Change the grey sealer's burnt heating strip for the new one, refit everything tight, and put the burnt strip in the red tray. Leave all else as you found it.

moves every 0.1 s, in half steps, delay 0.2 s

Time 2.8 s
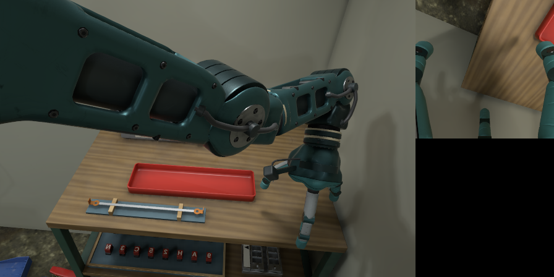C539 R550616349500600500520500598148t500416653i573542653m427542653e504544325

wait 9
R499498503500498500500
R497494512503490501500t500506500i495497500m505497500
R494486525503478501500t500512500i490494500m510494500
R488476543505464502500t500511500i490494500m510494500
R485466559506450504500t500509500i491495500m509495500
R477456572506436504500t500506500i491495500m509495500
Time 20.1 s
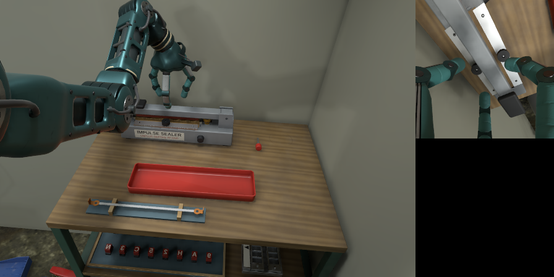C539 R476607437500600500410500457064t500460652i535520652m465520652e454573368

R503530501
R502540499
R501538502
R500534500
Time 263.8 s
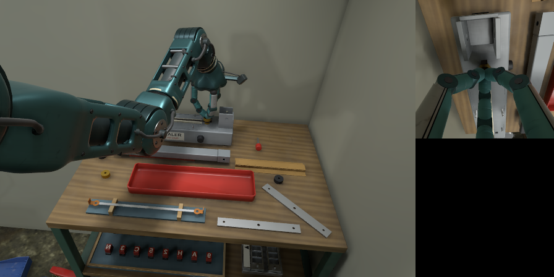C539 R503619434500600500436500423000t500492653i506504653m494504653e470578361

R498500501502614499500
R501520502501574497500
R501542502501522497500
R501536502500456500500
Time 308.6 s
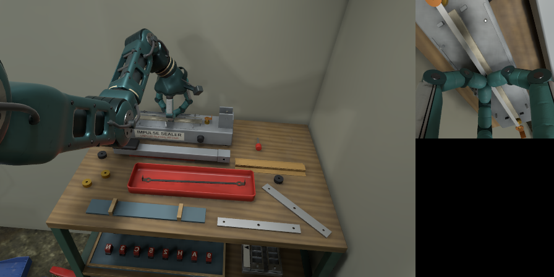C539 R477625437501600500411501454002t500493636i511506636m493504636e454578364

R500508500
hold
hold
Rt500501499
Rt500497500i500500499m499501500
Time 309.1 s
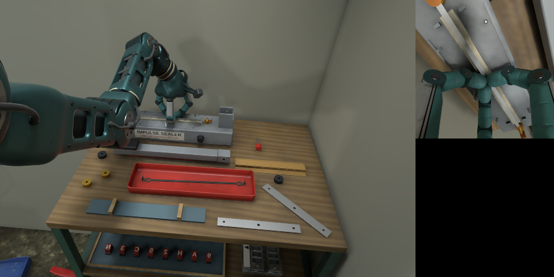C539 R477627437501600501411501455002t500493636i511506636m493504636e454579364

Rt500494500i501501500m496502500
Rt500493500m495503500
Rt500494501i502501501m495503501
Rt500496501
Rt500497501i502501501
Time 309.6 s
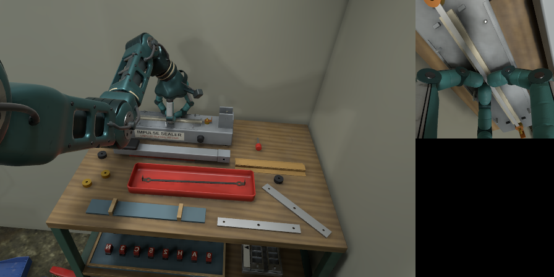C539 R477627437501600500411501455009t500487636i511506636m489506636e454579364

Ri502501501
hold
hold
Ri501501501
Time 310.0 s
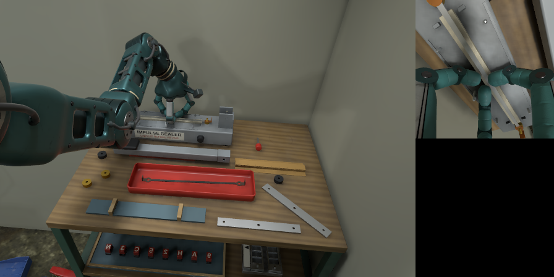C539 R477627437501600500411501455013t500485636i512507636m488507636e454579364

R500492500t500500501
R500474500
R500460500t500501500
R500458500i499500500
R500468500
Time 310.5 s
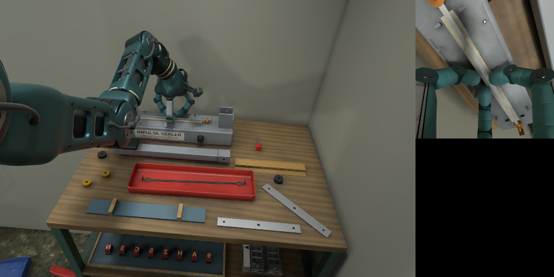C539 R477625437501600500411501455014t500484637i513508637m487507637e454579364

R500484500
hold
hold
hold
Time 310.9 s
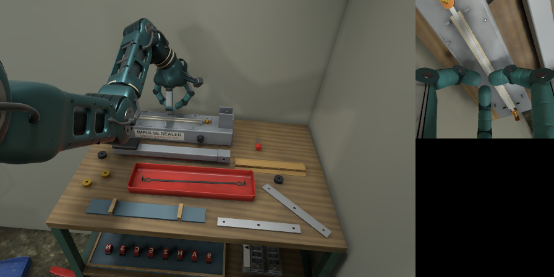C539 R477619437501600501411501455013t500485637i513507637m487507637e455577365

Rt500492507i507504507m493504507
Rt500475515i525515517m475514517
Rt500449517i545526517m455526517
Rt500444509i547527509m453527509
Rt500459501i537522499m463522499
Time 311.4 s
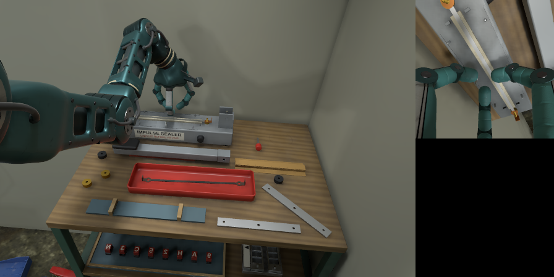C539 R477619437501600500411501455032t500476645i521512645m479512645e455577365

Rt500478496
Rt500492498
Rt500497499m497502499
Rt500499500
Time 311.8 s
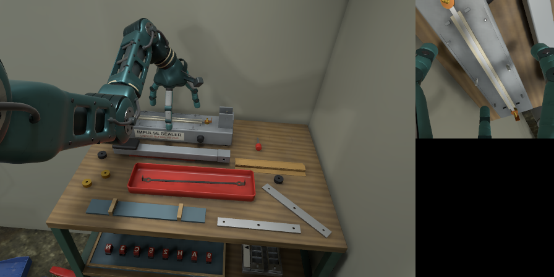C539 R477619437501600500411501455145t500419654i570540653m430540653e455577365

hold
R497498499t500506500i498499500m503498500
R490494493500496500500t500513500i493496500m508495500
R482490484500492500500i490494500m511494500
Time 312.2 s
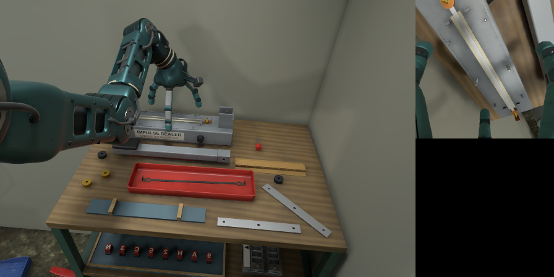C539 R477619437501600500411501455148t500416653i573542652m427542652e455577365

R475490478500490500500t500509500i490494500m510494500
R473490479500490500500t500505500i490494500m510494500
R475492478500490500500t500505500i490494500m510494500
R477494478498490501500t500505500i490494500m510494500
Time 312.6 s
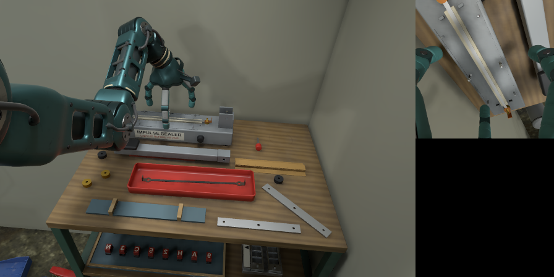C539 R474617434501600501413501451127t500429653i562536653m438536653e453580363

R474496477498488501500t500506500i490494500m510494500
R474498477500488500500t500507500i490494500m510494500
R474498477500490500500t500508500i490494500m510494500
R475498478500490500500t500508500i490494500m510494500
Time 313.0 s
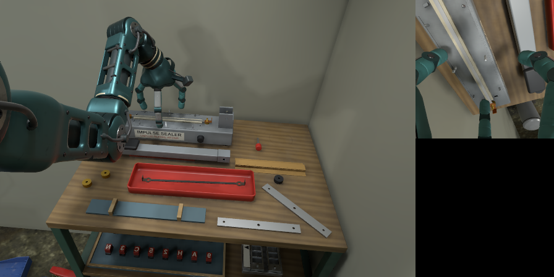C539 R469616430500600500417501444104t500436653i551529653m450529652e451584359

R475496478498490501500t500509500i490494500m510494500
R476498476498490501500t500509500i489494500m510494500
R476498476500490500500t500509500i489494500m511494500
R474500477500490500500t500512500i489494500m511494500
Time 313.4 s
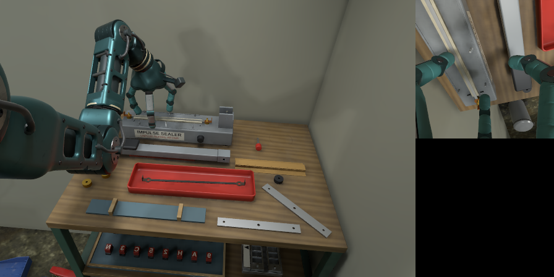C539 R463615425501600500422501438079t500446653i539522653m462522653e448588355

R474498477500488500500t500512500i489494500m511494500
R476500476500488500500t500513500i489494500m510494500
R478502475498490501500t500513500i495497500m505497500
R478502475498490501500t500513500i496498500m504498500
